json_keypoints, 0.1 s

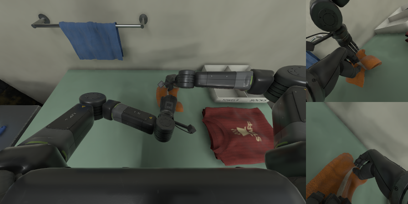R 504 -100 83, 6 1 -100, 97 22 6, 5, tips 17 40 123, 21 61 126, 4 60 126, -12 54 122, -28 55 109. L 380 -100 94, 47 -12 -88, -85 22 -48, 6, tips 17 -41 122, 21 -63 126, 4 -62 126, -12 -56 122, -27 -57 109. Base. Head 0 54. Camera 83 -1 575, 55 0 -84, 0 -100 0
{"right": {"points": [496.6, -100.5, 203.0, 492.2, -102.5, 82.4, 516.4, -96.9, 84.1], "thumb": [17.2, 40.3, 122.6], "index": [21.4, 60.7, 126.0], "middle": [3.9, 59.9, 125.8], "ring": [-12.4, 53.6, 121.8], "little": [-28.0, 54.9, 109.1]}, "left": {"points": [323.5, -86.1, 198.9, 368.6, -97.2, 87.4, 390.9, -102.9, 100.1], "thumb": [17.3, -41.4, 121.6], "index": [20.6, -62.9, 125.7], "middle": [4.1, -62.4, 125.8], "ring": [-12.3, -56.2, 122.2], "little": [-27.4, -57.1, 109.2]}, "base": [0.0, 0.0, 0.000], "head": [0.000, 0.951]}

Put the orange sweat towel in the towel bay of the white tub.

{"right": {"points": [482.5, -95.6, 182.8, 480.4, -96.9, 62.4, 499.8, -92.4, 63.7], "thumb": [18.7, 63.4, 111.3], "index": [20.2, 43.0, 118.9], "middle": [4.1, 50.9, 121.6], "ring": [-12.2, 52.4, 122.0], "little": [-28.0, 54.9, 109.2]}, "left": {"points": [309.4, -81.3, 178.9, 357.1, -92.8, 68.9, 374.1, -97.1, 78.6], "thumb": [18.1, -60.9, 112.9], "index": [20.3, -45.9, 119.0], "middle": [4.6, -52.3, 121.4], "ring": [-12.1, -54.9, 121.7]}, "base": [0.0, 0.1, 0.000], "head": [-0.001, 0.950]}
